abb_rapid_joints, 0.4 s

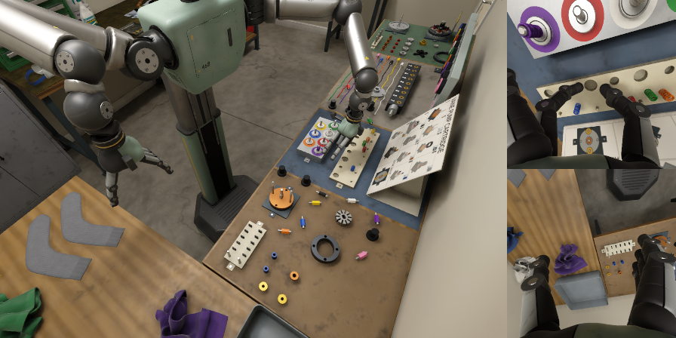R joints 17 131 -13 130 -68 34 36, 326 -456 1267, 0 0 -100, 0 100 0, 126, tips 0 -75 145, 23 74 147, 0 74 147, -23 74 147. L joints 89 42 -116 88 -62 3 37, 544 276 955, -2 -5 -100, 15 99 -5, 24, tips 0 22 145, 23 -102 129, 0 -20 146, -23 -102 129. Torso joints 899. Base. Camera 822 -515 1789, -46 42 -78, 73 68 -6
T_ROB_R: MoveAbsJ [16.8,131.0,-12.9,129.8,-68.0,34.0,35.7], vmax, fine, tool0;
T_ROB_R: g_MoveTo 126.1;
T_ROB_R: Set_thumb [0.0,-75.3,145.1];
T_ROB_R: Set_index [23.0,73.6,146.7];
T_ROB_R: Set_middle [0.0,73.6,146.7];
T_ROB_R: Set_ring [-23.0,73.6,146.7];
T_ROB_L: MoveAbsJ [88.7,42.1,-116.1,87.8,-61.6,2.7,37.2], vmax, fine, tool0;
T_ROB_L: g_MoveTo 23.8;
T_ROB_L: Set_thumb [0.0,21.6,145.3];
T_ROB_L: Set_index [23.0,-102.2,129.1];
T_ROB_L: Set_middle [0.0,-19.8,146.4];
T_ROB_L: Set_ring [-23.0,-102.0,129.5];
Set_torso [898.6];
Set_base [0.0,0.0,0.0];

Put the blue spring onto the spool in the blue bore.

T_ROB_R: MoveAbsJ [16.9,130.8,-13.1,130.0,-67.9,33.7,35.8], vmax, fine, tool0;
T_ROB_L: MoveAbsJ [85.3,29.2,-114.3,68.1,-62.0,8.1,39.6], vmax, fine, tool0;
T_ROB_L: g_MoveTo 23.9;
T_ROB_L: Set_thumb [0.0,21.8,145.3];
T_ROB_L: Set_index [23.0,-102.3,129.0];
T_ROB_L: Set_middle [0.0,-20.0,146.3];
T_ROB_L: Set_ring [-23.0,-101.7,129.3];
Set_torso [900.2];
Set_base [-0.1,0.2,0.0];
